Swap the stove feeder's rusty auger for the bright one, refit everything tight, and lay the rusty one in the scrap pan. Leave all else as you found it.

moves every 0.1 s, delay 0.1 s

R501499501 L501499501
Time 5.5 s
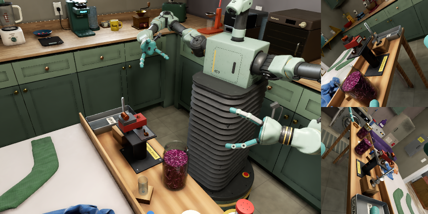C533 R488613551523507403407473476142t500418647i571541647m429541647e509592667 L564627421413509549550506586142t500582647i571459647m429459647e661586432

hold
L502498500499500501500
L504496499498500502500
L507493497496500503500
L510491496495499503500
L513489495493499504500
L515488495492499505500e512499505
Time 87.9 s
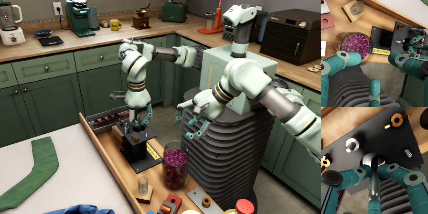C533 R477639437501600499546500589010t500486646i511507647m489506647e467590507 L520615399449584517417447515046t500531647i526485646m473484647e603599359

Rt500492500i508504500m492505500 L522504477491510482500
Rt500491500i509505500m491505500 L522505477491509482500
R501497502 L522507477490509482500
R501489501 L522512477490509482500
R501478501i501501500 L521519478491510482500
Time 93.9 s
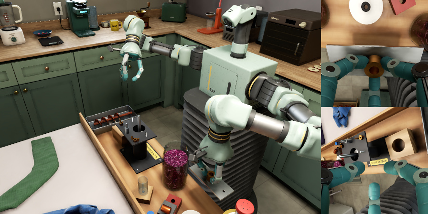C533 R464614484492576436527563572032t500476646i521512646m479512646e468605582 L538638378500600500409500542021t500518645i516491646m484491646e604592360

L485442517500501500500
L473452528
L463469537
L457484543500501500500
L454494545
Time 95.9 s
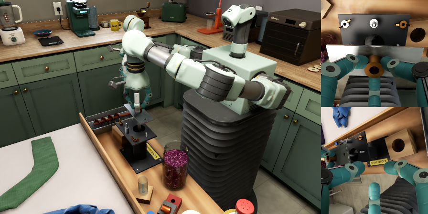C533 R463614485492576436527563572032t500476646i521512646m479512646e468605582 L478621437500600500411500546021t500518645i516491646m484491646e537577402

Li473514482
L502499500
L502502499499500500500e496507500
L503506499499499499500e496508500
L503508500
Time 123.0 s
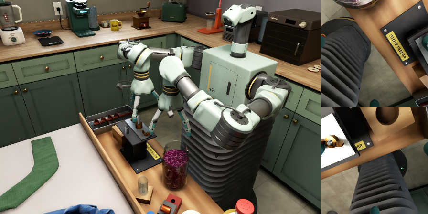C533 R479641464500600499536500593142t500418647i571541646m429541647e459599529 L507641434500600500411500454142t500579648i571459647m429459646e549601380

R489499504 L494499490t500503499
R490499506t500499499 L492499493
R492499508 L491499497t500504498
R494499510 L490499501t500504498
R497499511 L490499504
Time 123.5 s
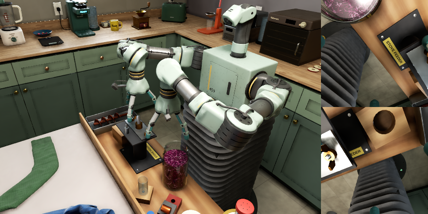C533 R474641465500600499536501593142t500417646i571541646m429541647e459599532 L505641430500600500412500453142t500580647i571459647m429459646e549601380

R500499512t500501501 L490499506
R503499511t500502501 L492499508t500503499
R505499511t500503502 L494499509
R507499509t500504502 L497499510t500503499
R508499507t500505502 L499498510
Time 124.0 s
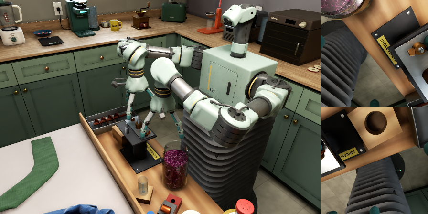C533 R474641470500600499536501593142t500414645i571541646m429541647e459599537 L500641433500600500412500453142t500583646i571459647m429459646e545600383

R509499505t500506502 L501498511
R510499503t500506502 L503498511
R511499501 L505499510t500499500
R512499500t500506502 L507499509t500497501
R513499498 L509499507t500496502
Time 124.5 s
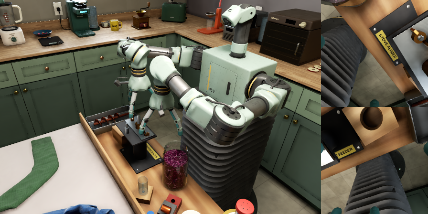C533 R477641472500600499538501592142t500418646i571541646m429541647e459599537 L500641437500600500412500453142t500586645i571459647m429459646e543600385

R512498496 L510498505t500495502
R509498495t500499500 L510499504t500493503
R510498494 L511499503t500491504
R511499493t500497499 L512498502t500488505e501506498
R511499492t500495498 L513498500t500486506
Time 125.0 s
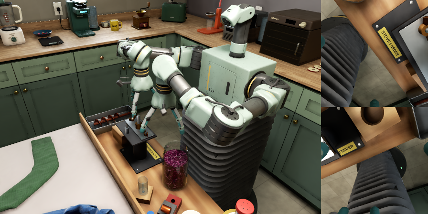C533 R479641471500600499540501592142t500422648i571541646m429541647e459599536 L502641438499600500412499453142t500590643i571459647m429459646e544601385

R510499491t500494498 L513498499t500483507
R509499491t500492497 L513498498t500481507
R509499491t500491497 L513498498t500479508
Rt500489496 Lt500477509
Rt500487495 Lt500475509
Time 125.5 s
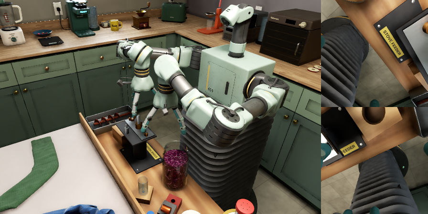C533 R479641470500600499542501591142t500425649i571541646m429541647e459599534 L503641438499600500411499455142t500592642i571459647m429459646e545602383

Rt500485494 Lt500473510
Rt500484494 Lt500473509
Rt500483493 Lt500472509
R507499496t500482492 L507499500t500471509
R505499501t500481492 L503499501t500471509
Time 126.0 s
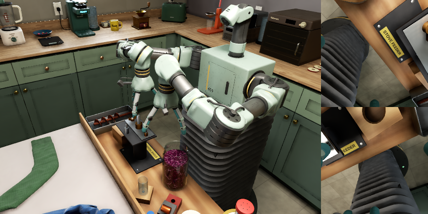C533 R480641470500600499542501591142t500424648i571541646m429541647e459599533 L503641438499600500411499455142t500588645i571459647m429459646e545602383

R504493504t500481492 L500495503t500470508
R503486504 L500489504t500472507
R499477499t500485493 L501481501
R494473492 L501475496
R489476485t500488494 L501475489t500483503
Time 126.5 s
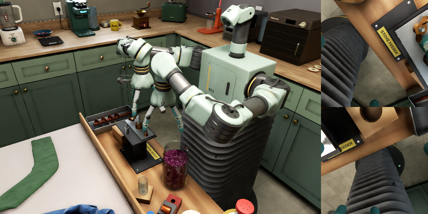C533 R479637471501600500539499592142t500413644i571541646m429541647e459597535 L501638438500600500411500454142t500574650i571459647m429459646e544599385

R487486483t500505502 L501483482t500490501
R488494486t500511505 L497493483t500515497
R492499492t500511505 Lt500521495
Lt500518495
Lt500509497
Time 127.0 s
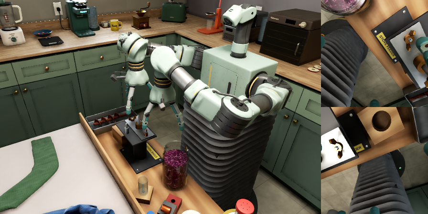C533 R474632465500600500537500593142t500416646i571541646m429541647e461592532 L500632432500600500411500453142t500576649i571459647m429459646e546593384

hold
hold
hold
hold
L501500499
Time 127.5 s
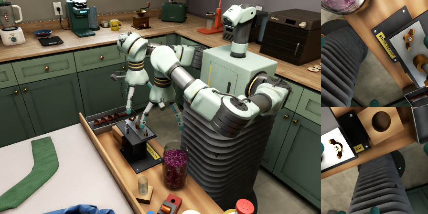C533 R474632466500600499536501593142t500417646i571541646m429541647e461591532 L500632432500600500411500454142t500582647i571459647m429459646e546593384

hold
hold
hold
R498494505495500501500t500507500i495497500m505497500 L507492498t500494500i495503500m506503500
R495489511490499502500t500513500i489494500m510494500e496511524 L513485493t500488500i490506500m511506500
R493484518485499503500t500512500m510494500 L520476482500498500500i490506500m510506500
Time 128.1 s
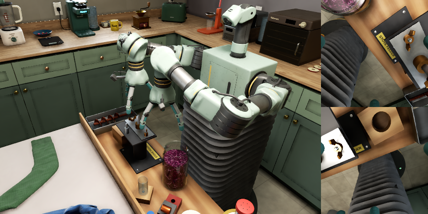C533 R474632466500600498536502593142t500419646i570540647m430540647e460592533 L500632432500600500411500454142t500580647i570460647m431460647e547593384

R492482521482498503500t500509500i490495500m509494500 L523474471500496500500t500491500i491506500m510506500
R491481521481498503500t500506500i490494500m509494500 L518480456500491500500t500494500i491506500m510506500
R491481520481498503500t500505500i490494500m510494500 L510491444500488500500t500495500i491506500m510506500
R490482519481498503500t500505500i490494500m510495500 L504498437500486500500t500495500i491505500m510506500
R490482519481498503500t500507500i490494500m510495500 L502500435500485500500t500493500i490505500m510506500
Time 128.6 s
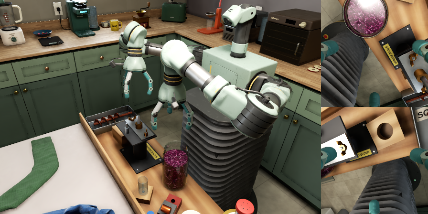C533 R469623475495594467532532589107t500435647i551530647m448530647e460600557 L508623414500600500418500443107t500565647i553470647m449471647e563587373

R490482520480498503500t500508500i490494500m510495500 L503500436500485500500t500492500i490505500m510506500e525502486
R491481520481498503500t500509500i490494500m510494500 L503501437500485500500t500492500i490505500m510506500e521503489
R492483519483499503500t500509500i490494500m510494500 L503508440499485500500t500492500i490506500m510506500e517507490
R493485516485499502500t500509500i490494500m510494500 L502518444499484500500t500492500i490506500m504502500
R496490510t500508500i489494500m511494500 L502535458499484500500t500491500i496503500m505502500
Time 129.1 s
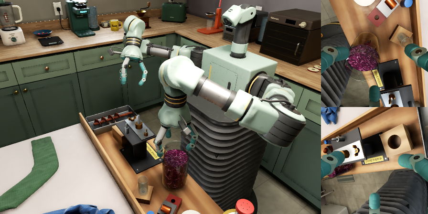C533 R465616482492582443528557577079t500447647i538522647m461523647e464607573 L508625387500600501432501427080t500554647i540477647m462478647e573588368

Rt500511500i489494500m511494500 L502550473500485500500t500490500i496502500m503502500
R501498500499500500500t500512500i489494500m511493500 L501557487500488500500t500489500
Rt500512500i495497500m506496500 L501556495499490500500t500492498i487507497m512507497
Rt500512500i495497500m505497500 L501545500499492501500t500497500i499501500m501500500
Rt500512500m504498500 L501532502500494501500t500499500
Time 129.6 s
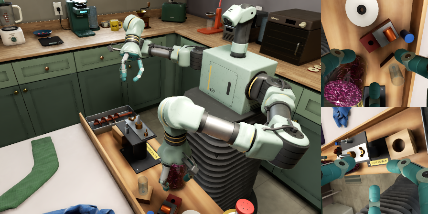C533 R464613484492577436527563572046t500463647i524514647m476514647e466610578 L508646374500600501450501414059t500539647i532481647m468482646e576603364

Rt500503499i494496498m506496498 L501516502
Rt500512495i482489491m519489491 L501506501500499500500t500499500
Rt500502500i497498499m503498499
Rt500511497i490495495m510494495
Rt500497502i509506504m490506504
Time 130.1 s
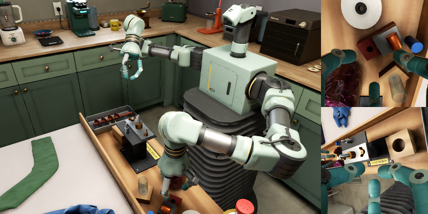C533 R464613484492576436527563572016t500478644i511506642m489506642e466610578 L508655375500600500454500411060t500538647i533481647m468481647e577609363

Rt500498502
Ri509505504
Rt500499501 Lt500522500i489506501m510506501
Lt500527500i492505503m508505503
Lt500524499i492505502m508505502
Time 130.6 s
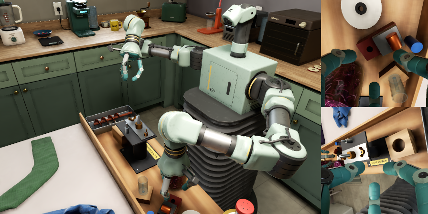C533 R464613484492576436527563572031t500476647i520512646m479512646e466610578 L508655375500600500454500411061t500549648i529483648m471483648e577609363

Lt500512499i491505501m509505502
Li488506500m511506500
Li488507499m512507499
Li487507497m513508497
hold
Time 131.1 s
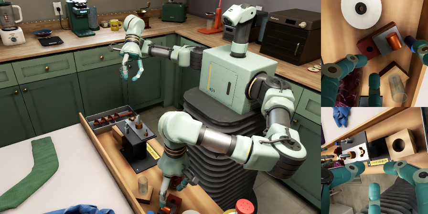C533 R464613484492576436527563572032t500476647i520512646m479512646e466610578 L508655375500600500454500411051t500567647i514492649m485491649e577609363

hold
hold
L501505500
L501513500
L502522500
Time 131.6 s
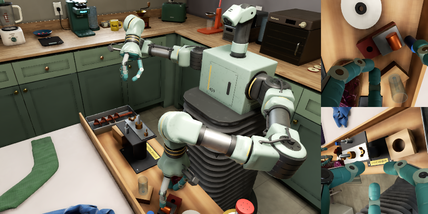C533 R464613484492576436527563572032t500476647i520512646m479512646e466610578 L508656375500600500454500411040t500567647i507495647m492496647e577609363

L501527500
L501527500
L501526500
L501522499
L500518498
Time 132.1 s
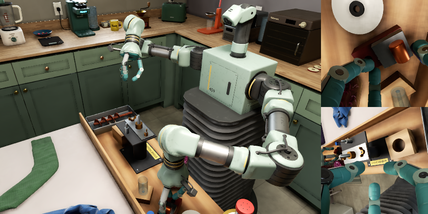C533 R464613484492577436527563572032t500476647i520512646m479512646e466610578 L508668374500600500454500411040t500567647i507495647m492496647e577617363

L500510499
hold
L501500500
hold
hold
L501498500t500488500i496503500m504502500
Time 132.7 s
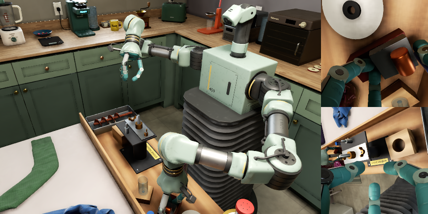C533 R464613484492576436527563572032t500476647i520512646m479512646e466610578 L508673374500600500454500411040t500567647i507495647m492496647e578620363

hold
Lt500489500m504502499
Lt500484500i485509489m516509489
Lt500470497i472517475m529516475
Lt500459492i464521460m537521460
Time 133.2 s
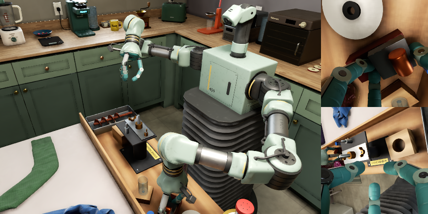C533 R464613484492577436527563572032t500476647i520512646m479512646e466610578 L508673374500600500454501411032t500559647i505497647m494497647e577620363

Li464521462m536521462
Lt500459492i464521462m537521462
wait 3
L501496500
L501490500
L501482500e496495501
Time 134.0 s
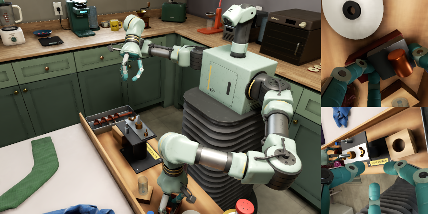C533 R464613484492577436527563572032t500476647i520512646m479512646e466610578 L508673374500600500454500411030t500558646i505496647m495496647e578620363

L501467501e497484500
R502499501 L501453501e495475501
L501441501
L501435501500501500500
L501435501499503500500
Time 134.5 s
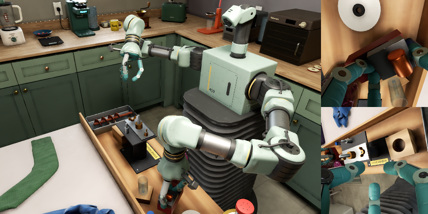C533 R464613484492577436527563572032t500476647i520512646m479512646e466610578 L508655374500600500454500411030t500558646i504496647m495496647e577611363

L501436501499505500500
L501435502500506500500
L501435502500507500500
L498436507500508500500
L493440514499509500500
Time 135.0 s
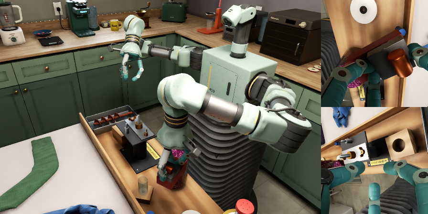C533 R464614484492577436527563572032t500476647i520512646m479512646e466610578 L508623374500600500445501416030t500558646i505496647m495496647e574586368

L485453528499510500500
L478467540499511501500
L473482550500511500500
L471491553500510500500
L471497555500509500500e460502526
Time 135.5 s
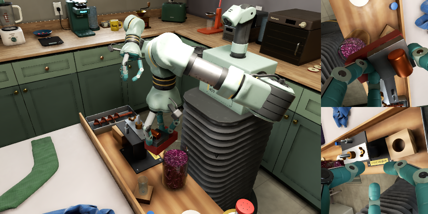C533 R464614484492577436527563572032t500476647i520512646m479512646e466610578 L497610392501600500432500426030t500558646i504496647m495496647e562575379

L471498554500509501500e461504527
L471498554500509501500
L471497554500509501500
L471498555500510500500
L472498553500510501500
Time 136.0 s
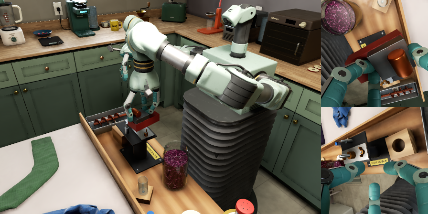C533 R464614484492577436527563572032t500476647i520512646m479512646e466610578 L484610415500600500423500436030t500558646i504496647m495496647e548575390

L474502549500509501500
L478507542500507501500
L486514527
L494517513500502501500
L500512502
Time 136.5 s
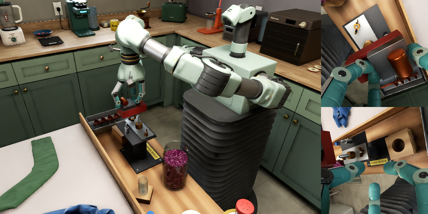C533 R463614485492576436527563572032t500476647i520512646m479512646e466610578 L473614435501600500416500445030t500558646i504496647m495496647e535576407

hold
hold
hold
hold
hold
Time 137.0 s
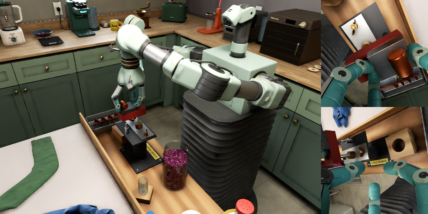C533 R464614484492576436527563572032t500476647i520512646m479512646e466610578 L473617435500600500416500446030t500558646i504496647m495496647e534579406

hold
L503497499
hold
hold
hold
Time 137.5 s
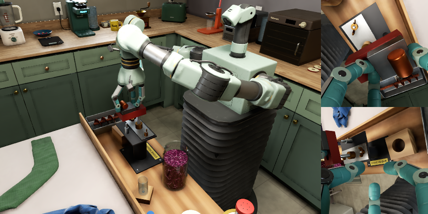C533 R464614484492576436527563572032t500476647i520512646m479512646e466610578 L473617435500600500416500446030t500558646i504496647m495496647e534579405

L503500500
L503504500500499500500
L503506499
L503506499
L503506500499500501500
L503506501498500502500
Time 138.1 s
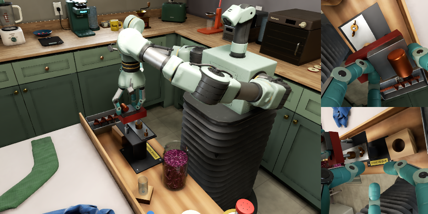C533 R464614484492576436527563572032t500476647i520512646m479512646e466610578 L474620434500600500416500445030t500558646i504496647m495496647e534581404

L503507502498500503500
L503508501498500503500
L503510500
L503510500
L502510500
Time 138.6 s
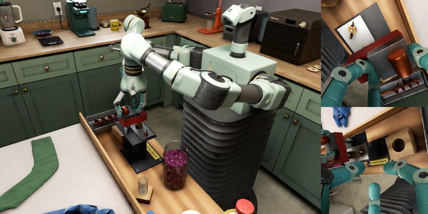C533 R464614484492576436527563572032t500476647i520512646m479512646e466610578 L474624435497600497416496445030t500558646i504497646m495497647e534584402

L502509500e496513499
L502509500e496513499
L502509500
L502510500
L503509501
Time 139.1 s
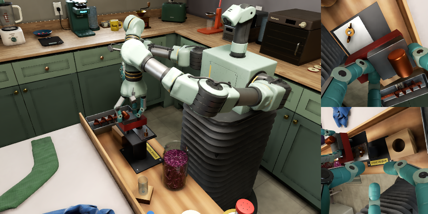C533 R464614484492576436527563572032t500476647i520512646m479512646e466610578 L474629435497600497416496445030t500558646i505497646m495497647e534589401

L503511501t500459491
L502514501
L502514500
hold
hold
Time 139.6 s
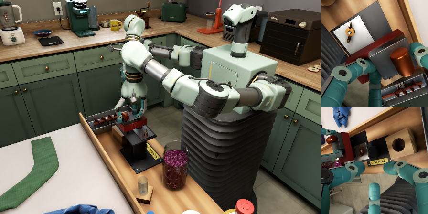C533 R464613485492576436527564572032t500476647i520512646m479512646e466610578 L474629435497600498417497445031t500560646i505499645m495499646e534590400

Rt500491500i508505500m493504500 L500511499499500499500t500478499i479511485m521511485
Rt500483500i516509500m485509500 L500507499500501499500t500500501i499500500m501500500
Rt500476500i522512500m479512500 L499503498501501498500t500502500i501499500m499499500
Rt500474500i524514500m476514500 L499499498t500502500i502499500m498499500
Rt500474500i524514500m476514500 L499499498501500499500t500503500i503498500m497498500
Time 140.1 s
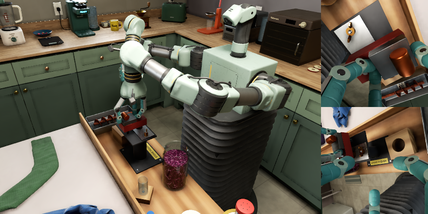C533 R464614484492576436527563572078t500452647i540523647m460523647e466610578 L474629435500600500416500446035t500563646i506497646m494497646e533589401

Rt500473500i524514500m476514500 Lt500506500i510495500m490495500
Rt500475500i523513500m477513500 Lt500512500i525486501m475486501
Ri516509499 Lt500519500i541476500m456475499
R505495502 Lt500513500i557467494m443467494
R507492504t500498499 L502498500t500506500i560465487m441465487
